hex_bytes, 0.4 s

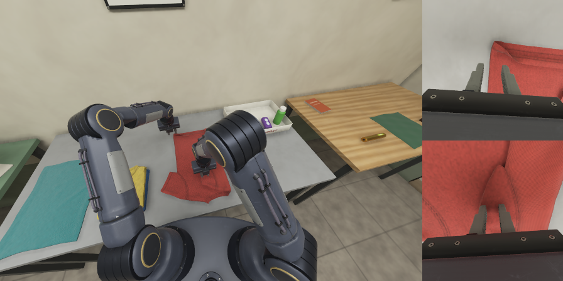R -33 682 340, 1 100 1, 96 -1 27, 20. L -237 625 589, -7 96 26, 97 0 26, 31. Base. Head 0 50. Camera 708, 0 77 64, 100 0 0

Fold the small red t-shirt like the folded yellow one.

8034946BA8077F8800A9D8018178C5800800800B87800800800800800
